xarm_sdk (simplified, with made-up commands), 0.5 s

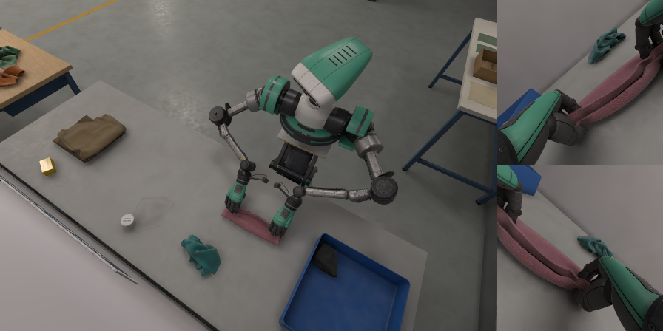R 526 -132 18, 28 3 -96, 96 8 28, 8, tips 17 39 122, 21 61 125, 4 62 125, -12 57 122, -27 58 109. L 525 70 19, 26 -4 -97, -96 12 -26, 6, tips 16 -39 123, 21 -60 125, 4 -60 125, -13 -57 122, -27 -57 109. Base. Camera 987 130 1161, -52 -24 -82, -49 87 5
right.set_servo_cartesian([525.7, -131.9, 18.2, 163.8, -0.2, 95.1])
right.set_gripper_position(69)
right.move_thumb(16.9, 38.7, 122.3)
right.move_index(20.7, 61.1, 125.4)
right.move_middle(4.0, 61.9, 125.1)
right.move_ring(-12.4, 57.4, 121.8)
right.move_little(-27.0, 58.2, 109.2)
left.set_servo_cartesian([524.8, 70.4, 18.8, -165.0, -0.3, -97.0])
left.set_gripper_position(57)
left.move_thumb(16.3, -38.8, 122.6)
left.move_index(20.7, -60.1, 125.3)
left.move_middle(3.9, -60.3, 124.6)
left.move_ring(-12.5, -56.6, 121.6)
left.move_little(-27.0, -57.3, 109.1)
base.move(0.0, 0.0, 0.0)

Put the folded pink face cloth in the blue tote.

right.set_servo_cartesian([528.1, -133.0, 29.1, 160.6, -0.2, 94.8])
right.set_gripper_position(0)
right.move_thumb(16.9, 49.0, 118.7)
right.move_index(20.5, 51.1, 122.2)
right.move_middle(4.0, 56.9, 123.1)
right.move_ring(-12.3, 56.3, 121.4)
right.move_little(-27.1, 58.2, 109.2)
left.set_servo_cartesian([526.6, 70.7, 30.5, -161.0, -0.3, -97.1])
left.set_gripper_position(0)
left.move_thumb(16.5, -50.0, 118.4)
left.move_index(20.8, -51.1, 122.2)
left.move_middle(4.3, -57.1, 123.8)
left.move_ring(-12.5, -55.2, 121.4)
left.move_little(-27.0, -56.6, 109.1)
base.move(-0.1, -0.2, 0.0)
